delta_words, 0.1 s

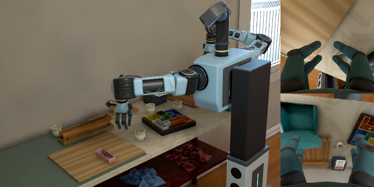R 388 572 2001, 0 100 0, -72 0 -69, 112, tips 19 -66 131, 19 66 131, -19 66 131, -19 -66 131. L -127 768 1642, 1 100 1, 32 -2 95, 25, tips 19 21 131, 19 -21 131, -19 -20 131, -19 20 131. Base. Camera 872, -2 34 94, 100 6 0

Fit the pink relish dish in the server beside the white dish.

R right 0 tipaway 0 L left 54 down 1 near 34 tipnear 1 ccw 12 close 1i500500500m500500500r500500500 B500500500
